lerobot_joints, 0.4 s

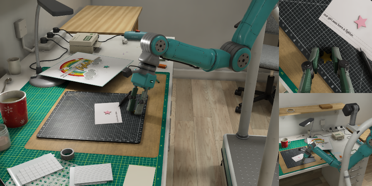R joints -35 23 89 8 -89 163, 843 422 767, 25 34 -91, 81 -59 0, 25. Camera 712 1449 1344, 10 -89 -45, -99 -11 0
{"j1.pos": -35.3, "j2.pos": 23.1, "j3.pos": 89.4, "j4.pos": 7.8, "j5.pos": -88.7, "j6.pos": 162.7, "grip.pos": 26}

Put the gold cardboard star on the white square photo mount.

{"j1.pos": -35.2, "j2.pos": 24.5, "j3.pos": 92.1, "j4.pos": 7.8, "j5.pos": -92.8, "j6.pos": 163.3, "grip.pos": 25}
